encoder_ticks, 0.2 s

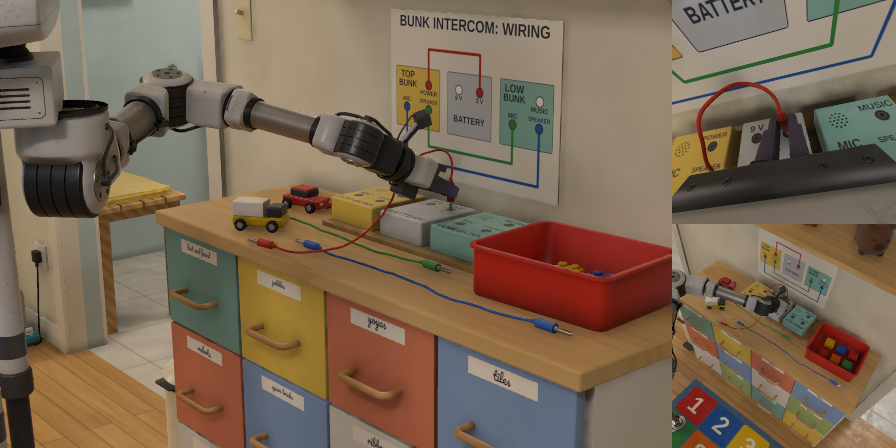R joints -70 101 97 111 144 66 -88, 863 212 92, 77 41 -49, 47 -88 0, 13. Torso joints 514. Camera 354 -1615 548, 16 95 -26, 98 -17 -2
1257,3195,3147,3305,3689,2801,1048,13,514

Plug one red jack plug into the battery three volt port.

1263,3172,3168,3299,3713,2795,1039,0,513
